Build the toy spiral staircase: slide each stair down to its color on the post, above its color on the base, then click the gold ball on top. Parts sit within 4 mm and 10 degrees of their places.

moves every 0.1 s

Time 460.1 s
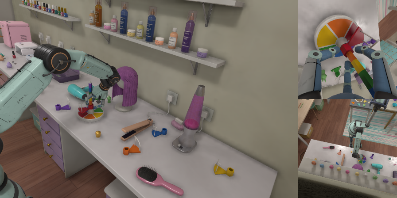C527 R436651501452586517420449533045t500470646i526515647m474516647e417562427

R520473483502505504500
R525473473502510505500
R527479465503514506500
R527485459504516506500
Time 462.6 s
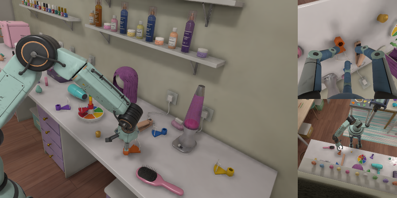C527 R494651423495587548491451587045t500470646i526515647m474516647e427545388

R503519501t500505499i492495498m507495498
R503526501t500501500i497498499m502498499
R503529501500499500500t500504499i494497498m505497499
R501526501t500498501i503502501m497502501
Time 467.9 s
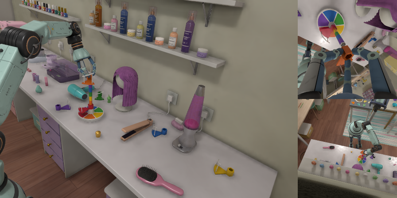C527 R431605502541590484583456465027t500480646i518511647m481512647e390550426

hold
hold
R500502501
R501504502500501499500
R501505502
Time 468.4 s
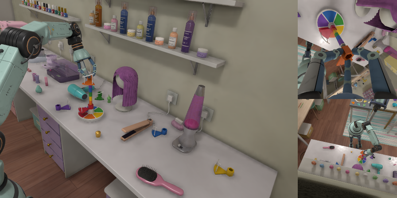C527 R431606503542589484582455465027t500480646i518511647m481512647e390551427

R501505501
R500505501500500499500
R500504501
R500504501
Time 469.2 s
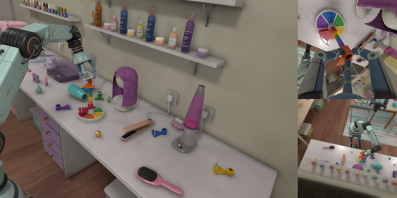C527 R431610503543589484582454465027t500480646i518511647m481512647e390551428

R500505500
R500505500
R500504500i488496495m511494495
R500502500
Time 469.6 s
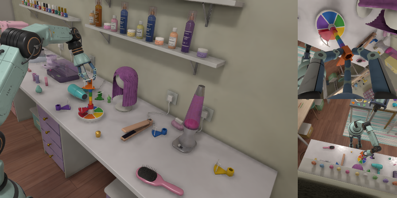C527 R431612503543589484582454465027t500480646i518511647m481512647e390551428

R500501500
hold
hold
R500507500i490496495m511495495
R500515500499499500500t500506497i490496496m510496496
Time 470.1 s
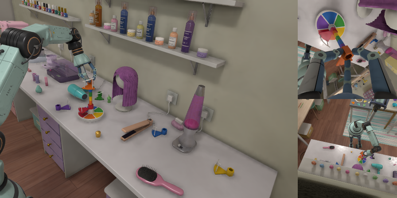C527 R431614503543589484582454465026t500480646i518511647m481511647e390551428

R501521500499499499500i491496496m509496496
R500524500499499498500t500505498i491497497
R500526499499500498500
R500527500499500498500t500505498i492497497
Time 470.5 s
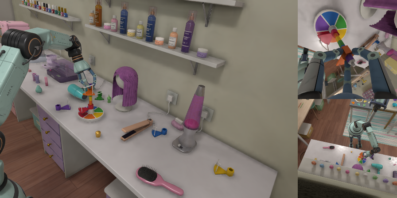C527 R431624503545588483581452466027t500479646i518511647m481511647e390553429

R500527500499500497500m508497497
R500528500499500497500
R500529499
R501528500
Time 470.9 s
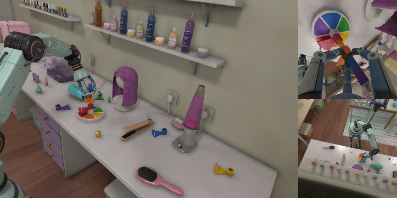C527 R431636503548586482579449467027t500479646i518511647m481512647e390556432

R501527500
R501524499
R501517499
R501511499
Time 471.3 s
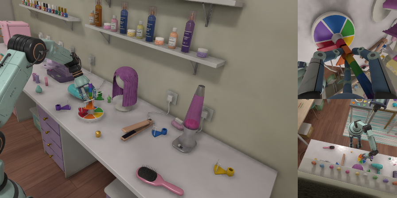C527 R431645503548586482579449467027t500479646i518511647m481512647e390559435

hold
R501501500
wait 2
Rt500502499i496498498m504498498
Rt500499500i499500500m501500500
Rt500498500i502501500m498501500
Rt500496500i504502500m496502500
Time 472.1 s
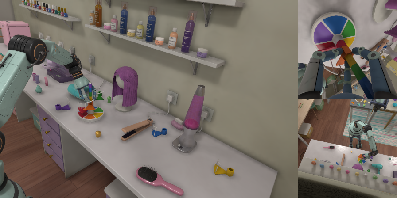C527 R431647503548586482580449467030t500477646i520511647m480512647e390559435

Rt500492500i508505499m493504499
Rt500491501i507504500m494503500
Rt500494501i504503500m496502500
R499500500t500498500
hold
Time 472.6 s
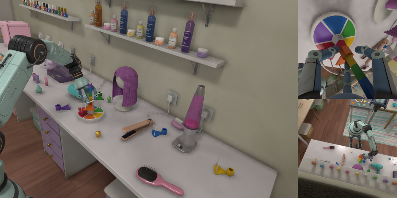C527 R431647503548586482579449467045t500469647i526516647m474515647e390559435

hold
R498495501
R493487503
R486476505500500498500
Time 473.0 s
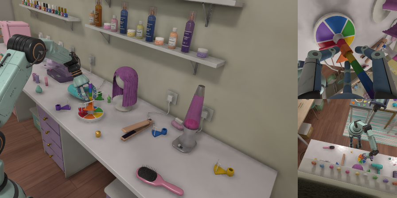C527 R429643504548586482579449467045t500469646i526516647m474516647e390558435

R481467507499500496500
R480460508498498494500
R483457505497495492500
R491459500497491491500
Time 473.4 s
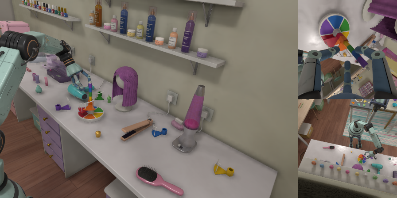C527 R422625506557580483575440473045t500469646i526516647m474516647e384556433

R501465493498486493500
R509470489499483496500
R514473487500482498500
R515475486500481499500
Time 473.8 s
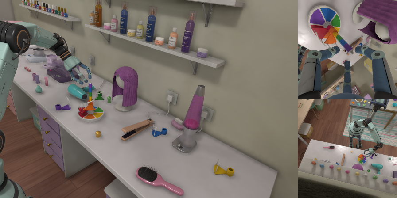C527 R426612502564576498576436493045t500469646i526516647m474516647e384545421

R515477486501481499500
R517478485501482499500
R520480484500482500500
R525482482500481500500
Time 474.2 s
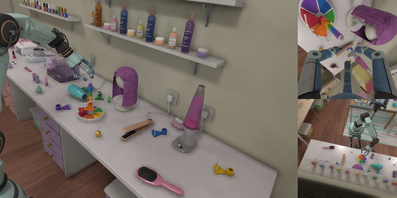C527 R434603496563576516575435514045t500469646i526516647m474516647e385535404

R530485479501481500500
R535489476501482500500
R540494474500484501500
R544499473500486501500
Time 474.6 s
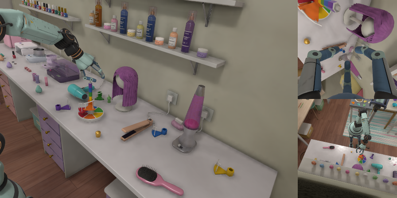C527 R450599486556576532569435532045t500469646i526516647m474516647e386530388

R545504473500488500500
R545509474499490500500
R546512475499492500500
R546514475499493500500
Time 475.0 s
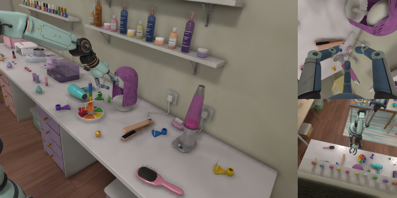C527 R470604475551577539564436542045t500469646i526516647m474516647e386529385

R544516474499494500500
R543518474499494500500
R542519474499494500500
R540520473499493500500
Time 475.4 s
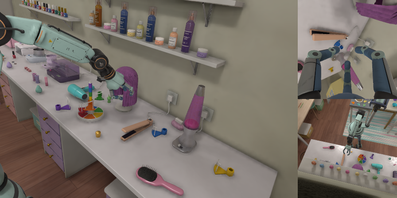C527 R488612464546578542561437549045t500469646i526516647m474516647e392531389

R539521472499491499500
R537524470499490499500
R534527470500490499500
R530529469500489499500
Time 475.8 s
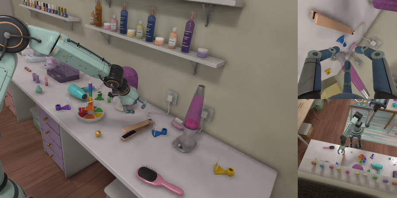C527 R504623451540578548553437558045t500469646i526516647m474516647e405535392

R526532468500487498500
R523532468500486498500
R520531469500487498500
R517527474501490498500
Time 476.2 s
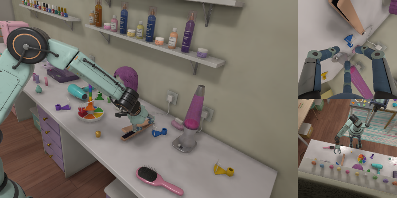C527 R514636438531577555539436566045t500469646i526516647m474516647e419541391

R512520481501494498500
R507511489500497499500
R502504495
hold
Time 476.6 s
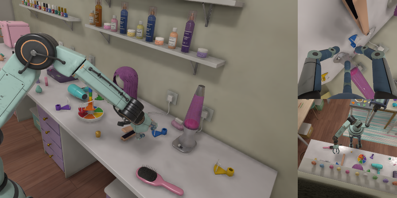C527 R516640434530577557536436568045t500469646i526516647m474516647e426545389

R499500500500500500500
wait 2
B500499500
B499497501
B499493502
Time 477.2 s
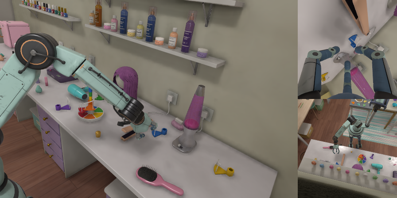C527 R516640434530577557536436568045t500469646i526516647m474516647e426544389

B500489503
R501501500 B500486504
B499483505
B499480506
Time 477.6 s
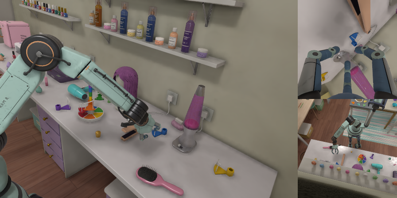C527 R521641433529577557535436568045t500469646i526516647m474516647e431544387

B499476507
B499473508
B499471508
B499469509
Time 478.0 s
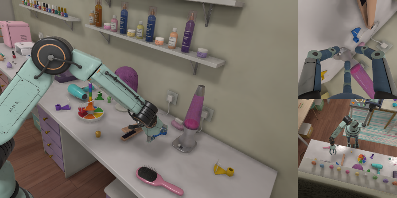C527 R529641431528577558533436569045t500469646i526516647m474516647e441544383

B499467509
B499465510
B499463511
B499462511
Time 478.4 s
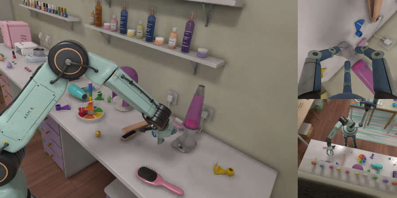C527 R541640428526577559531436570045t500469646i526516647m474516647e454544378

B498461511
B498461511
B499461511
B499462511
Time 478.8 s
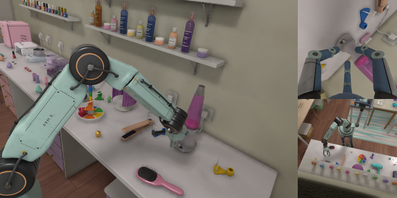C527 R554640426524576560529436571045t500469646i526516647m474516647e469544373

B499462511
B499462511
B499464510
B499466510
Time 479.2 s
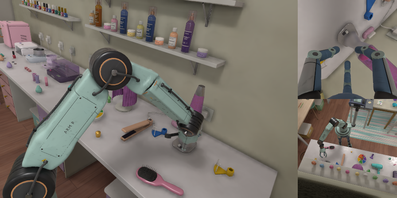C527 R567641424522577560527436572045t500469646i526516647m474516647e483544369

B499467509
B499470509
B499472508
B499474507
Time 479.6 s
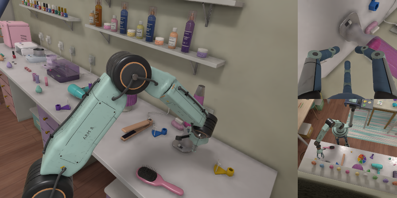C527 R578641423520577561525436572045t500469646i526516647m474516647e495544365

B499477506
B499481506
B499484505
B499487504
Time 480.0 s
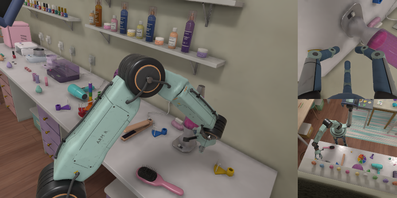C527 R585641423519577561523436573045t500469646i526516647m474516647e503544363

B500490503
B500494502
hold
hold
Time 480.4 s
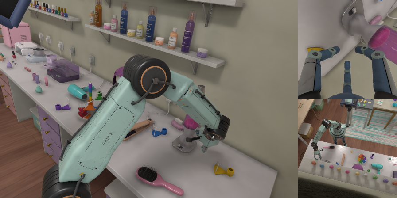C527 R587641423519577562523436573045t500469646i526516647m474516647e506544363

hold
hold
hold
R506500496500497500500
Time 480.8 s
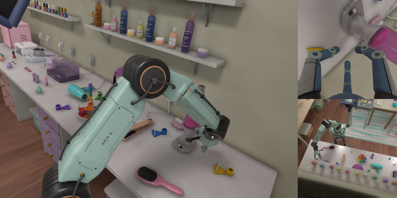C527 R587640423519576562523436573045t500469646i526516647m474516647e506544363

R514500492499494500500
R525500488498491500500
R532499484498488500500
R537500480497485501500
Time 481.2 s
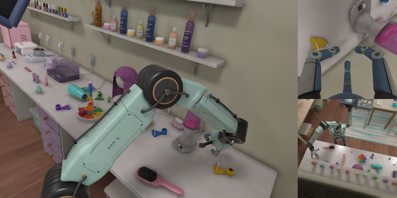C527 R598640417509578561511438578045t500469646i526516647m474516647e515550361

R540502479496484500500
R540506480495484500500
R536509481495485500500
R530513484494487499500
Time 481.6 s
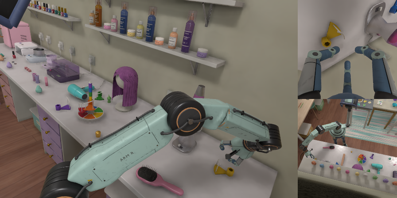C527 R614644408494583555493445583045t500469646i526516647m474516647e533567358

R525516488494489498500
R519515492495493498500
R512512494496497499500
R506506497497499499500
